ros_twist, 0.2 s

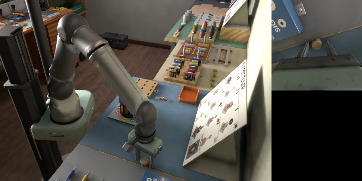R 433 -315 17, 0 0 -100, -84 54 0, 51. Base. Camera 433 -862 703, -5 82 -57, 100 5 -1

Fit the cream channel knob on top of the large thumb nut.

twist: {linear: {x: -0.001, y: 0.000, z: 0.002}, angular: {x: 0.00, y: 0.00, z: 0.00}}
gripper: {position: 0.017}
cmd_vel: {linear: {x: 0.000, y: 0.000}, angular: {z: 0.00}}
